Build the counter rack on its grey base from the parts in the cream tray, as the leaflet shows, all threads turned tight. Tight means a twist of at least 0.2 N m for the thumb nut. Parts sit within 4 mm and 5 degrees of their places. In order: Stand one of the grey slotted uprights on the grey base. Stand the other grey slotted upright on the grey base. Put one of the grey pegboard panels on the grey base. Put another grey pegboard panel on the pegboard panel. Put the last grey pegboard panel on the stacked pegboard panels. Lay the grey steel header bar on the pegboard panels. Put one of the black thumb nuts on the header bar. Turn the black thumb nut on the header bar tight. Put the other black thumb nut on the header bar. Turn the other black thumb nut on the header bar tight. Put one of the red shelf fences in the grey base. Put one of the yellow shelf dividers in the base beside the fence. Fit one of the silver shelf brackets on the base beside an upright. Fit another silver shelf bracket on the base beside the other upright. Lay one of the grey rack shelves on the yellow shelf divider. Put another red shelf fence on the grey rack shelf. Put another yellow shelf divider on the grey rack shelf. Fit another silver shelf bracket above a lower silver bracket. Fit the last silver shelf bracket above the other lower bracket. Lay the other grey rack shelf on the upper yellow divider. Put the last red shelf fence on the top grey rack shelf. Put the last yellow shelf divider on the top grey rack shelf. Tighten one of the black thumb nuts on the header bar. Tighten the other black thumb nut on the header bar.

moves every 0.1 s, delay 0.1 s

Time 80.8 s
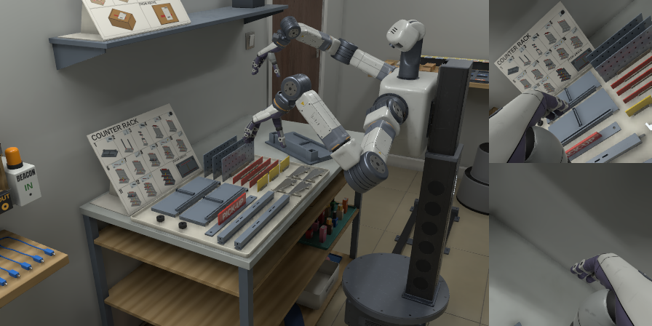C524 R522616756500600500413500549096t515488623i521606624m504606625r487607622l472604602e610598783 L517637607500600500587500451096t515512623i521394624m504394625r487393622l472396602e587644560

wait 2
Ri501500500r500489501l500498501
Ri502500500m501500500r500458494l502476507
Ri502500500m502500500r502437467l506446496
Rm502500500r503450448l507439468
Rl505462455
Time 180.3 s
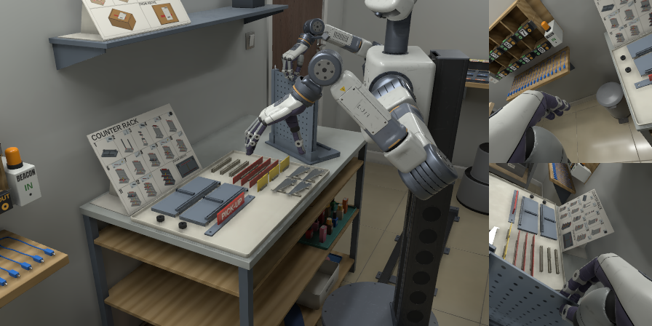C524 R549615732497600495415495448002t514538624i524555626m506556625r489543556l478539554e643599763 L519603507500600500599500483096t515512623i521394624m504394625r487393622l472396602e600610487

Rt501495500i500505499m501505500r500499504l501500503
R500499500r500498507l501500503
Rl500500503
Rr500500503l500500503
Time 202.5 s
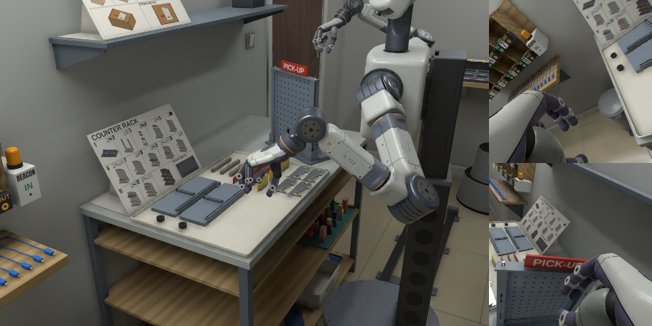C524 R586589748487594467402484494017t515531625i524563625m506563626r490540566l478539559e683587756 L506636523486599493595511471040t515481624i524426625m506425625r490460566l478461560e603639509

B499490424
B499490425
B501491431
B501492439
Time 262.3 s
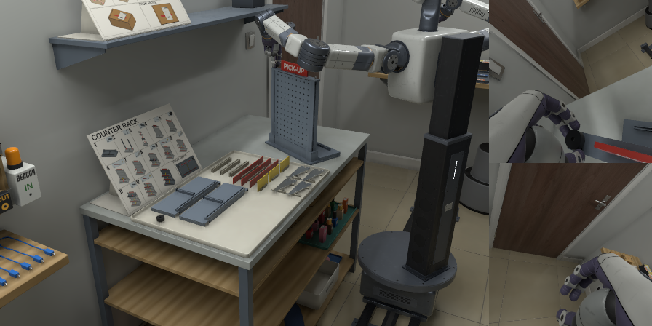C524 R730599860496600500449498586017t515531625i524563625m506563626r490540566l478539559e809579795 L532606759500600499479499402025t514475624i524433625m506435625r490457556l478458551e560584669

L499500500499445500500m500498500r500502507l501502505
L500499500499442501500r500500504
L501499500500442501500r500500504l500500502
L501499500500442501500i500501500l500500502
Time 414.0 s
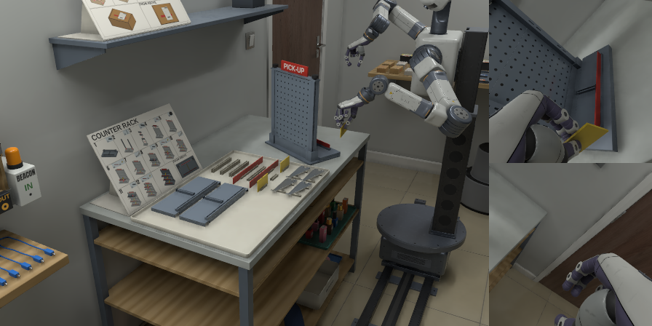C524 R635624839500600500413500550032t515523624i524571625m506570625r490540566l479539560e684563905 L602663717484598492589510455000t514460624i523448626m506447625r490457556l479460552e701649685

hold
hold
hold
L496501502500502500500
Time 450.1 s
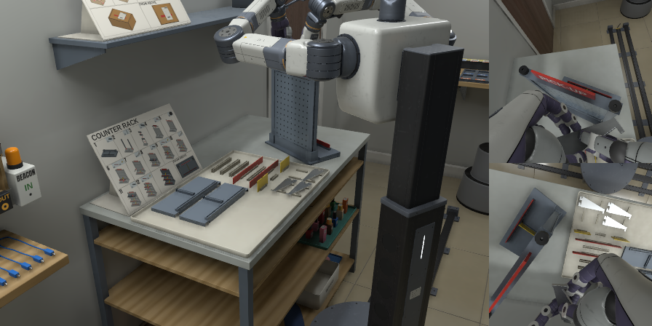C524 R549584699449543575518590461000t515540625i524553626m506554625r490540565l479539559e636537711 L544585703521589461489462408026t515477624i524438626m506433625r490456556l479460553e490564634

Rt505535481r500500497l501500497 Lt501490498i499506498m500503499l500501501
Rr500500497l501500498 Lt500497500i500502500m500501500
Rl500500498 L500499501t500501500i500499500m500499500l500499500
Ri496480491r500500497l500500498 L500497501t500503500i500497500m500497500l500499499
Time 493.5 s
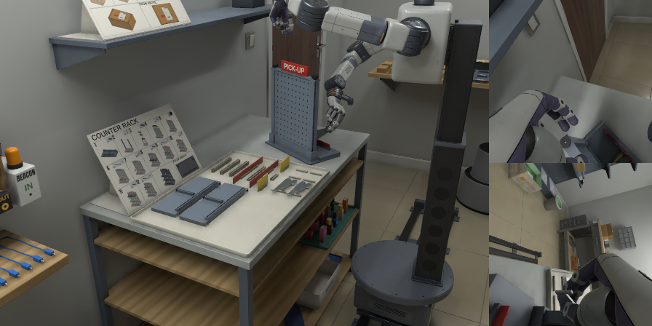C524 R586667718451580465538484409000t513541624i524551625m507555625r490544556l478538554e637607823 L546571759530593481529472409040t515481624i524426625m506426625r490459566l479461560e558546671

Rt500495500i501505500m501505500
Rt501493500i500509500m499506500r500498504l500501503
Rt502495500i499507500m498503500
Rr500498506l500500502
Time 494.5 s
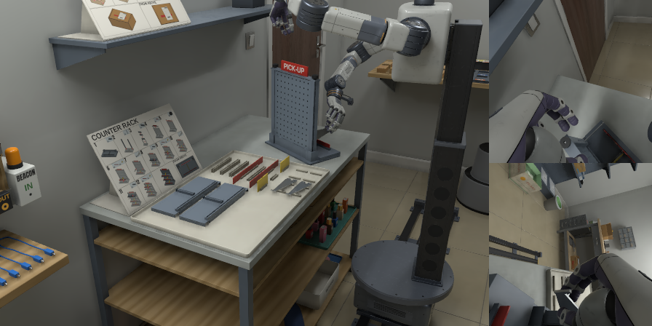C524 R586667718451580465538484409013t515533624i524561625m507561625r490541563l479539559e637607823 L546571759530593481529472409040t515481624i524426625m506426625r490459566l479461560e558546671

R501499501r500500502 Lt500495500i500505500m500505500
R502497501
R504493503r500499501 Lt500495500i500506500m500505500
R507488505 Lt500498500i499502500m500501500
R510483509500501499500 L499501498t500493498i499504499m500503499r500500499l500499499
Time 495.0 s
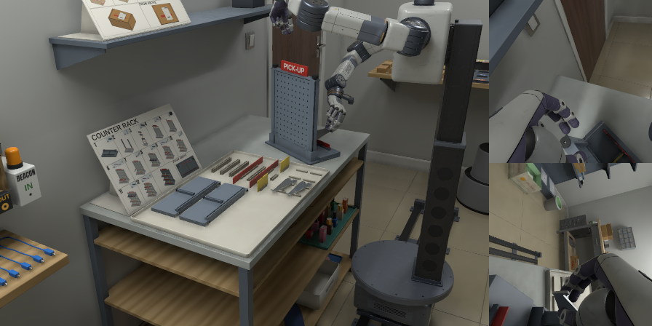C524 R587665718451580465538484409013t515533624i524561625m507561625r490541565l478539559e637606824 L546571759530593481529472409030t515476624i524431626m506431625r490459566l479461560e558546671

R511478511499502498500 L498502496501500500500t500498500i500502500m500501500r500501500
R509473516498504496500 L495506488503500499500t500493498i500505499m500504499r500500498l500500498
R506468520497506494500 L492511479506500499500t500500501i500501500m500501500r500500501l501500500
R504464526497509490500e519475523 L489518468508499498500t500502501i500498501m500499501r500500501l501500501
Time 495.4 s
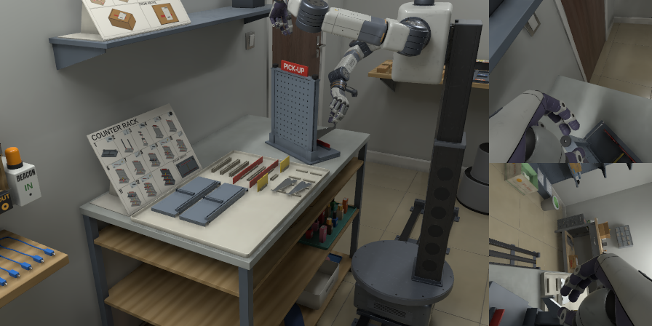C524 R591657723452580466535482408013t515533624i524561625m507561625r490540566l478539559e641601830 L545572757530594482529473408022t515471624i524435625m506433625r490460565l478461559e558547668

R503459531496512488500e523471524 L487523459509499498500i500497501
R503457535496514486500 L487529454509500498500i500498500l500500501
R505457539495514486500 L488533452509501499500e506528442
R506458540495514486500 L490535452508501500500t500501500
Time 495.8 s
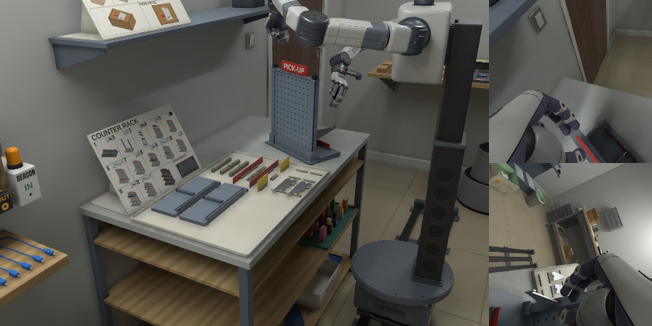C524 R593642735459586468518473405013t515533624i524561625m507561625r490540566l478539559e650590839 L540581743533594494529483406025t515473625i524433626m506432626r490460566l479461560e556557649

R508460541496514486500 L490537452507501501500
R508462540496514487500e540474515 L491539453506502501500
R509463540496514487500e541475512 L491541454506503502500
R509464541497514487500e542476510 L492542455505503503500
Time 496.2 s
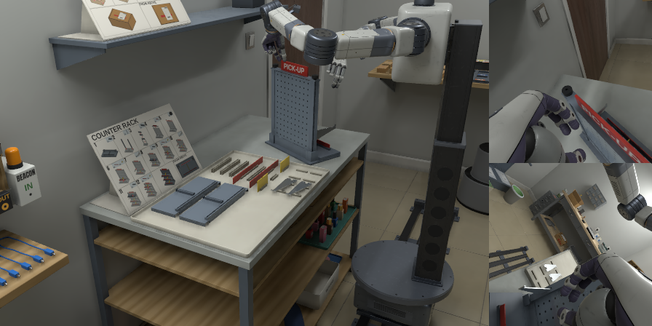C524 R596626751469590470494466406013t515533624i524561625m507561625r490540566l478539559e666581847 L537595725532595503527493404026t515473624i524433625m506432626r490460566l479461560e561568628

R511466540497514488500e541479506 L492543457504503503500
R511466540497514488500 L492544458503504503500
R511468540497514488500 L492545459503505504500
R511468540497514488500 L491546461503505505500
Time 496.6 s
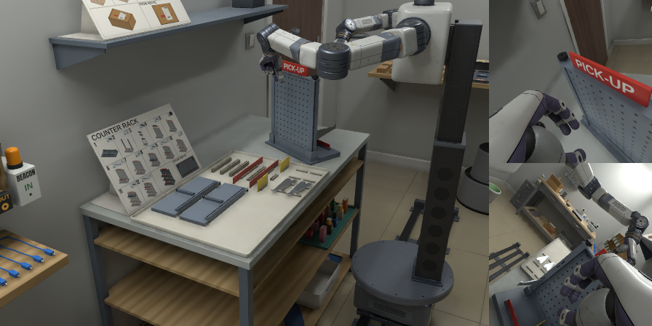C524 R601612767479593471470465411013t515533624i524561625m507561625r490540566l478539559e683572849 L533612707528596507523500403026t515474624i524433625m506432626r490460566l479461560e570575614

R512469540497514488500 L490547462502505505500
R513469539497514488500 L490548463501505505500
R513469539497514488500 L489548465501506506500
R512471537497514489500 L489547468500507506500e508509494
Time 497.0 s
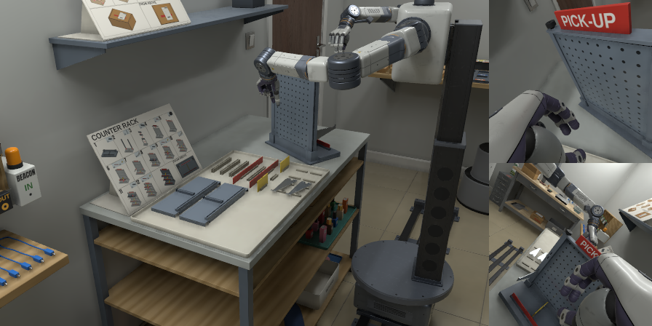C524 R606599782488595469448468421013t515533624i524561625m507561625r490540566l478539559e697567848 L529631692522597509516505401026t515474624i524433625m506432626r490460566l479461560e576581606

R512474533497513490500 L489543472500507506500
R509480526498510492500 L491534479500505505500
R506486518499507494500 L494524486500503504500
R503492510 L496513493500502502500
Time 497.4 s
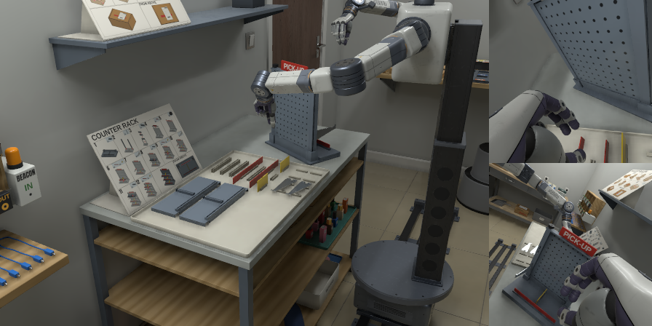C524 R611589795495594467431473433013t515533624i524561625m507561625r490540566l478539559e706565846 L525648681516598507507506400026t515474624i524433625m506432626r490460566l479461560e579585605

hold
hold
R500500500500500500500
hold
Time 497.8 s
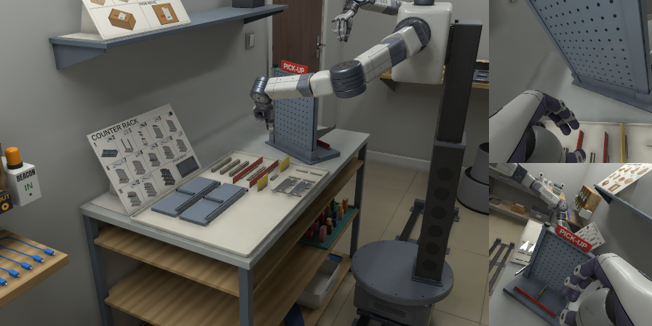C524 R612587798497594467428475435013t515533624i524561625m507561625r490540566l478539559e707565846 L524651679514599507505507400026t515474624i524433625m506432626r490460566l479461560e579586605

L500500499
B501504498
B502512495
B503522491
L499501498500500500500 B504530487
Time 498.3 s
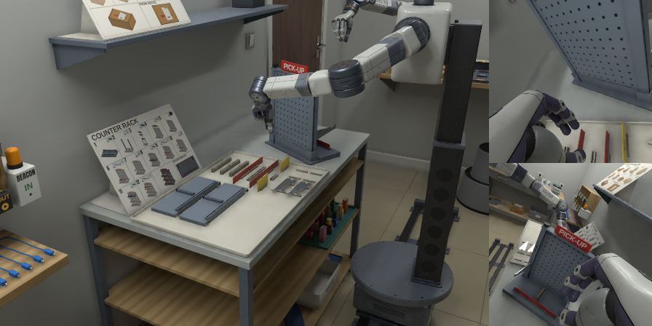C524 R612587797496594467428474436013t515533624i524561625m507561625r490540566l478539559e707565844 L522651678514599507504506400026t515474624i524433625m506432626r490460566l479461560e577586604

B504539483
L499501498 B504546480
R500500499 B505553478
B505558475
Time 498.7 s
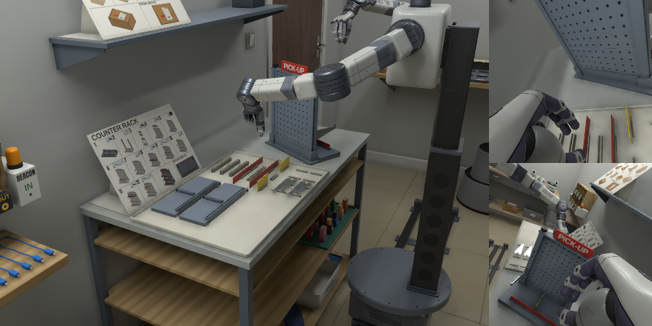C524 R607587782494594467424475440013t515533624i524561625m507561625r490540566l478539559e705565823 L511651669514599506498506400026t515474624i524433625m506432626r490460566l479461560e560586592

B504563473
B502568471
B501569471
B500570471
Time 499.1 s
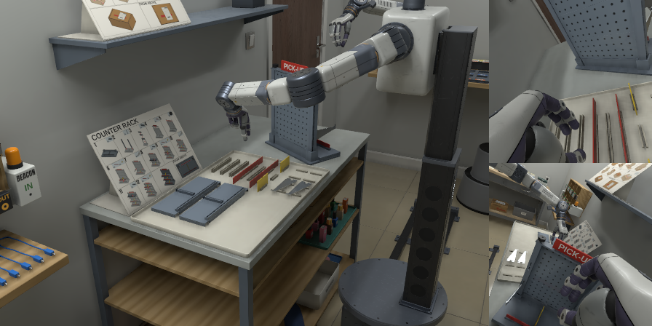C524 R602587765492594468420475446013t515533624i524561625m507561625r490540566l478539559e703565802 L498651659515599505491506401026t515474624i524433625m506432626r490460566l479461560e544586580

B498570470
B496570470
B495568471
B494563473
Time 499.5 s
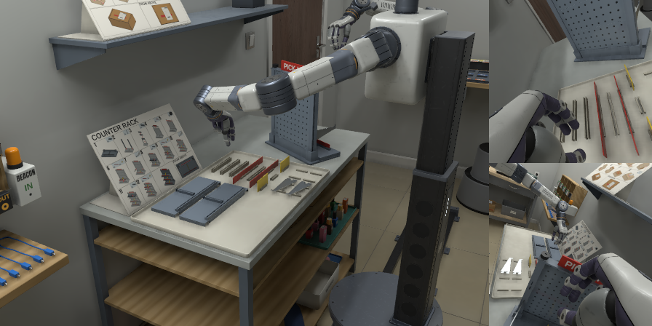C524 R596587743489594468415475453013t515533624i524561625m507561625r490540566l478539559e700565771 L483651647515599503482506402026t515474624i524433625m506432626r490460566l479461560e522586564

B493558475
B493552478
B493546480
B493538483
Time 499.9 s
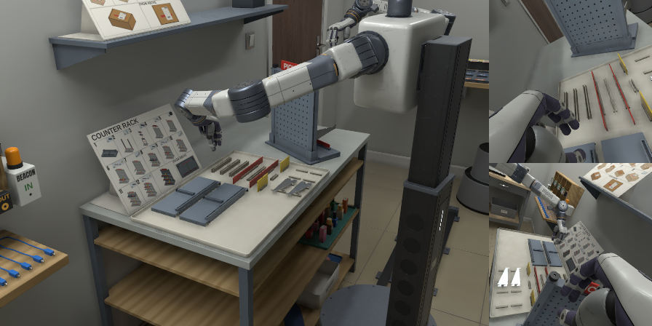C524 R592587724487594470412475459013t515533624i524561625m507561625r490540566l478539559e697565744 L472651637515599503475506403026t515474624i524433625m506432626r490460566l479461560e504586551

B494531487
B496522491
B498514494
hold
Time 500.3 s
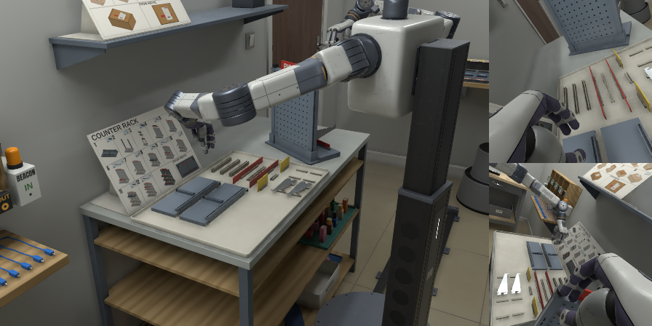C524 R589586714486594470411475462013t515533624i524561625m507561625r490540566l478539559e695565729 L466651631516599502472506404026t515474624i524433625m506432626r490460566l479461560e494586544

hold
hold
hold
hold
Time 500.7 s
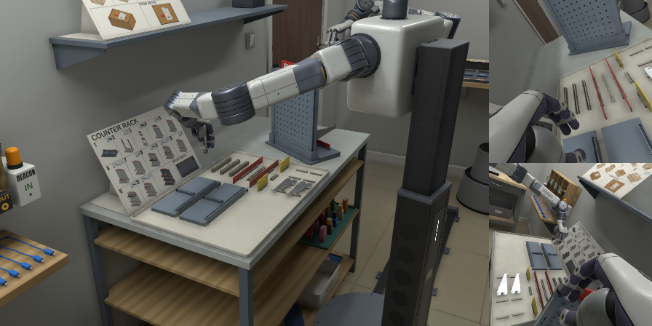C524 R590587715486594470411475463013t515533624i524561625m507561625r490540566l478539559e695565728 L467651632515599502472506404026t515474624i524433625m506432626r490460566l479461560e493586544

hold
hold
hold
hold
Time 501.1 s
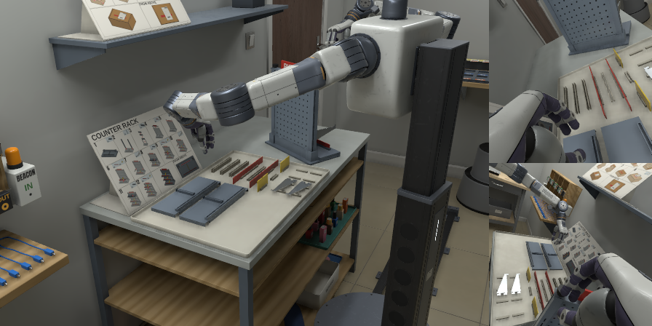C524 R589587714486594470411475463013t515533624i524561625m507561625r490540566l478539559e695565727 L466651632515599502472506404026t515474624i524433625m506432626r490460566l479461560e493586544

hold
hold
R502497502499501499500 L498505498500501501500
R505494506499503498500 L496510496500502502500
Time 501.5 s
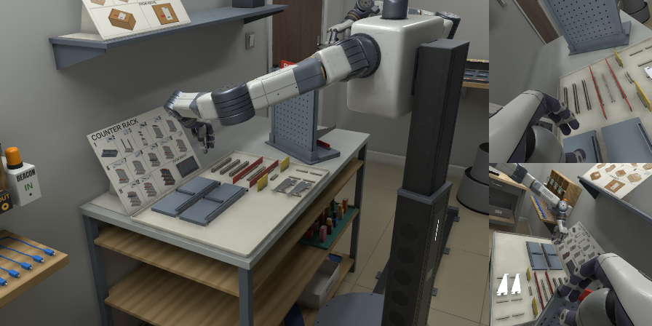C524 R590587714486594470411475463013t515533624i524561625m507561625r490540566l478539559e695565727 L466651632515599502471506404026t515474624i524433625m506432626r490460566l479461560e493586544

R510488512497507496500 L491520493501503503500
R515483516496509494500 L487530490501505504500
R519478520495512493500 L483539489501507506500
R521476523494513492500 L480544489501509508500
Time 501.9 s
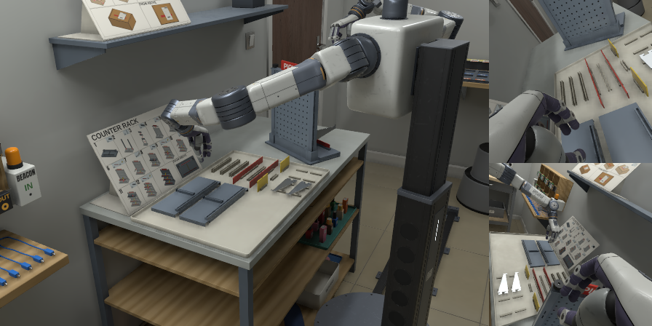C524 R594582719489594467406479472013t515533624i524561625m507561625r490540566l478539559e697565726 L462660629511599502466506406026t515474624i524433625m506432626r490460566l479461560e493589545

R521476523494513492500 L479543491500509508500
R519478521495512492500 L481540493500508507500
R515482517496510494500 L484533496500507506500
R512486513497508495500 L487526498500506505500e499510520
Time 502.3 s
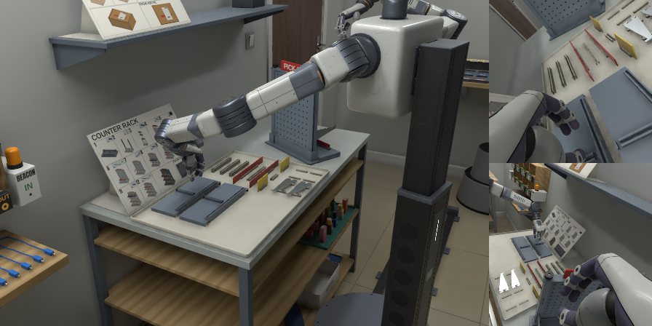C524 R602572727492592462401488491013t515533624i524561625m507561625r490540566l478539559e699564724 L454677625502600502455503411026t515474624i524433625m506432626r490460566l479461560e494597552

R508491508498505497500 L491516500500504504500
R505495505499503498500 L494509500500502503500
R502498502499502499500 L498504500
hold
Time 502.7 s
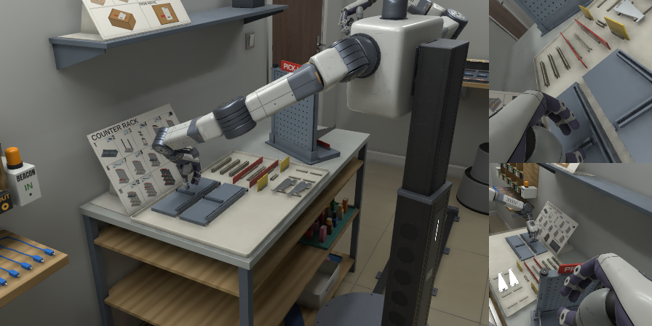C524 R605569730493591460400491498013t515533624i524561625m507561625r490540566l478539559e700564724 L451683625497600502450500413026t515474624i524433625m506432626r490460566l479461560e493600558

R500500500500500500500
hold
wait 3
L500499499
hold
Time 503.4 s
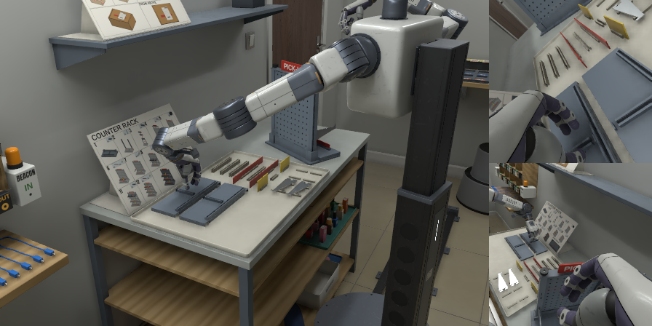C524 R605569730493591460400491498013t515533624i524561625m507561625r490540566l478539559e700564724 L451683625497600502451500413026t515474624i524433625m506432626r490460566l479461560e494601559

hold
hold
L500504500
L500507500
L501511501
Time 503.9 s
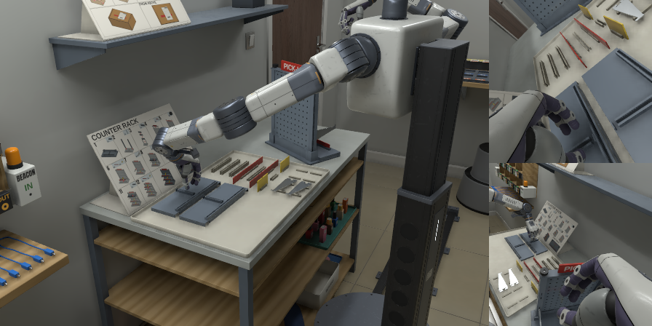C524 R605569730493591460400491498013t515533624i524561625m507561625r490540566l478539559e700564724 L451683625497600502451500413026t515474624i524433625m506432626r490460566l479461560e494601559

L500514501
L501515501
L500512499499500500500
L500509500
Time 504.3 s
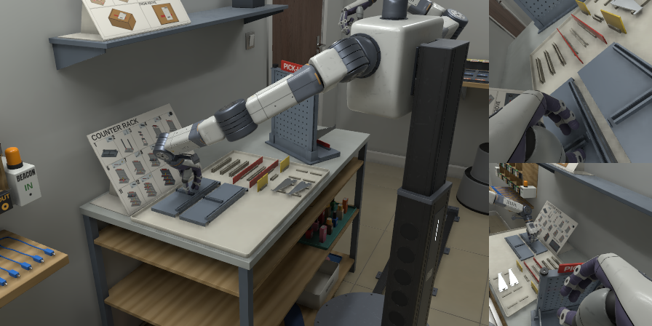C524 R605569730493591460400491498013t515533624i524561625m507561625r490540566l478539559e700564724 L451689625497600502451500413026t515474624i524433625m506432626r490460566l479461560e495604562

L500506500
L500503500
hold
hold
